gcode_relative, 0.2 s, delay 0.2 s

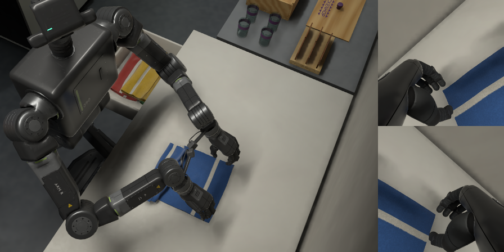R 506 -70 878, 2 -1 -100, 100 1 2, 38, tips 15 20 124, 21 73 125, 4 73 125, -12 74 122, -27 75 109. L 495 129 877, 2 0 -100, -100 -1 -2, 38, tips 15 -20 124, 21 -73 125, 4 -73 125, -13 -73 121, -27 -76 109. Base. Camera 647 -560 2287, -20 46 -87, 89 46 4

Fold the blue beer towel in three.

T1 G91 G1 X2.9 Y0.3 Z-2.5 A-0.1 B0.3 C0.0 S38.7
T2 G91 G1 X2.1 Y1.3 Z-1.4 A0.0 B0.0 C0.0 S37.5
